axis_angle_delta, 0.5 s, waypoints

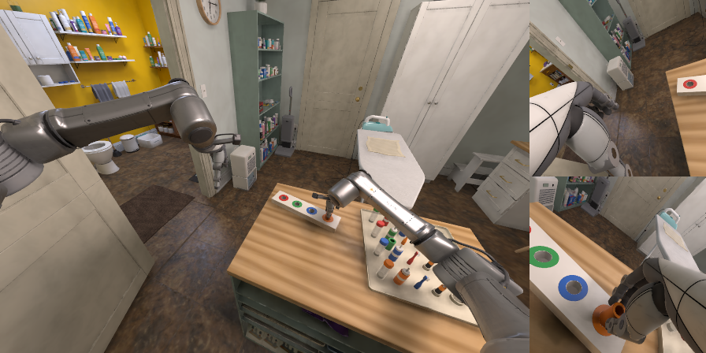R 685 -348 69, 1 -1 -100, 88 -48 1, 18, tips 16 32 134, 26 66 135, 7 67 135, -11 46 60. L 639 93 337, 0 0 -100, -100 0 0, 104, tips 9 10 133, 25 -112 135, 6 -113 135, -11 -113 131. Base. Camera 145 -9 662, 82 -7 -57, -8 -100 0

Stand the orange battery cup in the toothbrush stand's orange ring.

right position: -0.1 0.0 -1.1; gripper: 0.3; thumb: 0.0 1.4 -0.4; index: -0.1 -0.6 -0.2; middle: 0.0 -0.8 -0.3; ring: 0.0 -0.1 0.1
left position: 0.0 0.0 0.0; rotation: -0.54 -0.84 0.06 0.1
base: 0.0 0.0 0.0
